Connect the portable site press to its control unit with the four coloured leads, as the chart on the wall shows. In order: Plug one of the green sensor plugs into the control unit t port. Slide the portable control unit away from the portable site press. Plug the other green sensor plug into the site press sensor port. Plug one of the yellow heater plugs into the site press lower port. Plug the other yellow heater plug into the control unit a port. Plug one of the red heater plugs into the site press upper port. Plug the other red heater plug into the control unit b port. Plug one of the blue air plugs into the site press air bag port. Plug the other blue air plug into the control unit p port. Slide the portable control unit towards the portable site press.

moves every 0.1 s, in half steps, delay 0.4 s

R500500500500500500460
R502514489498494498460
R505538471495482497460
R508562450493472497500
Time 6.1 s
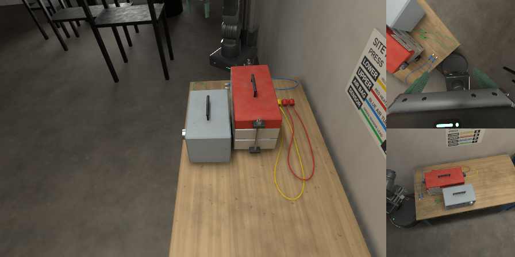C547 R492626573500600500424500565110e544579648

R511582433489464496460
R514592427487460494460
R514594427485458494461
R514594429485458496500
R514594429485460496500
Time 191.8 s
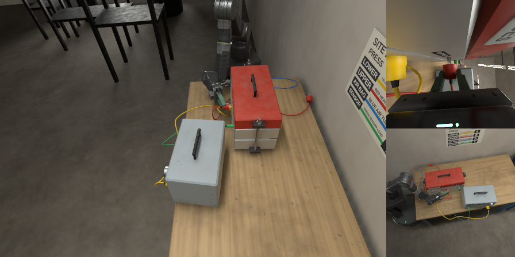C547 R518707474528517406501402482029e528616561

R512496500
hold
hold
R512498500
R516498501
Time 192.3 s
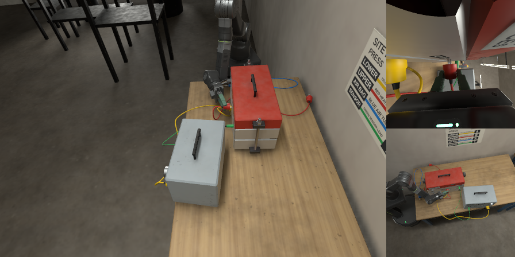C547 R519708474528519406500402481029e529615562

R518498500
R520498500
R523498498
R523498498
R520498500
hold
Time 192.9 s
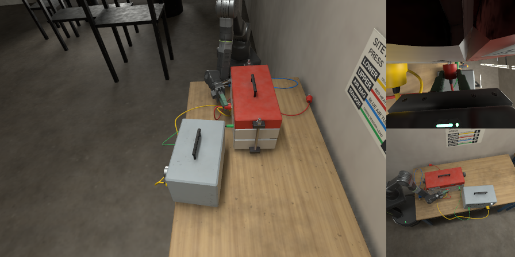C547 R521708474527519406500402481029e531615561

R508496500
R504496501
R500496500
R498496500
hold
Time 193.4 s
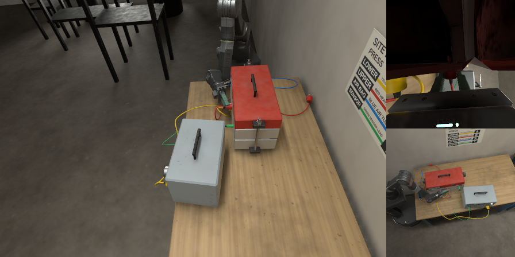C547 R523708473527518405500402481029e532615561

hold
R500498500500500500514
hold
hold
hold
hold
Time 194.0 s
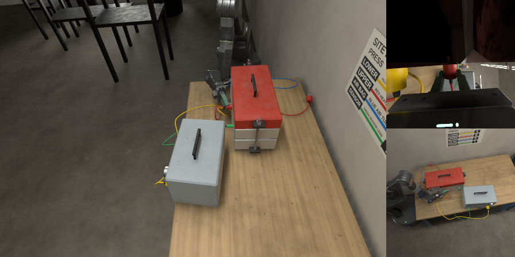C547 R523708473528518406500402481029e531615561

hold
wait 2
R492490531
R481478557
R461448564501502504500
R451422552504506509500
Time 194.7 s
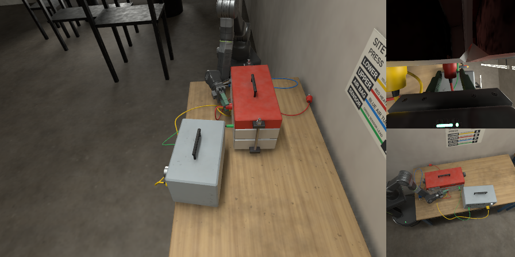C547 R522708473528519406500402481043e531615561

R463402533513518525500
R488394518525526540481
R525394507534526545500
R549402499536522544500
R572412496535516538500
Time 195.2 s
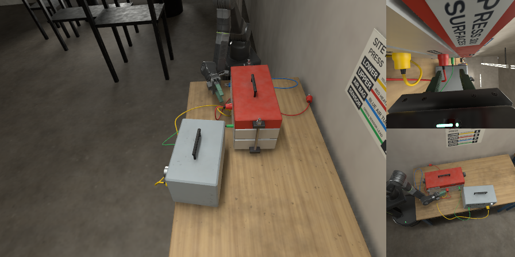C547 R513695486523523405505403478043e531600578

R589422495535510531500
R598434497531508527500
R605444496528508522500
R611460497525508517500
R616474498524508513500
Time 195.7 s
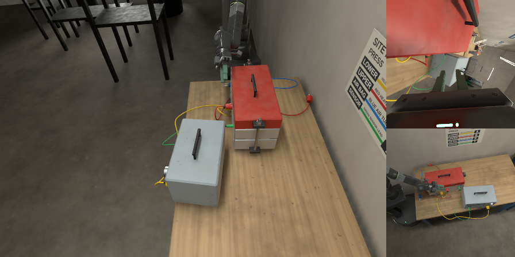C547 R524670486491553415532421448024e556583605

R618492499525506507500
R620510501526504501500
R620532503529504498500
R615548504530504492500
R609564503533502486500
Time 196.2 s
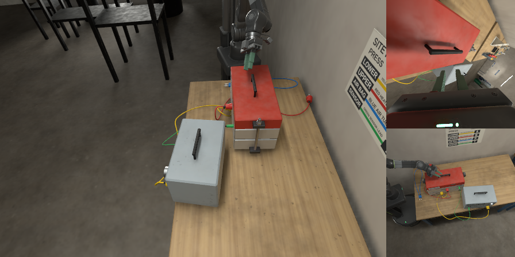C547 R553658485476569432539442428024e567582607

R603574506534502482500
R598584509537500477500
R594590510538498473500
R590594507537498468500
R585598504538498465500
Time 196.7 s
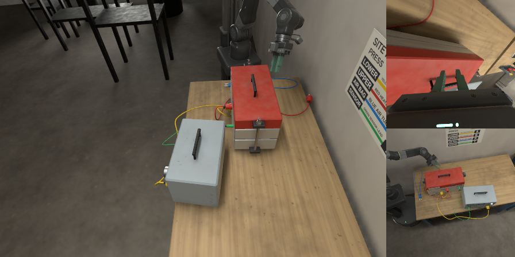C547 R584670485479587455533463413024e579589594

R579600501538498463500
R572602498536496462500
R560606493529498467500
R547608491521498476500
R529596487513500486500
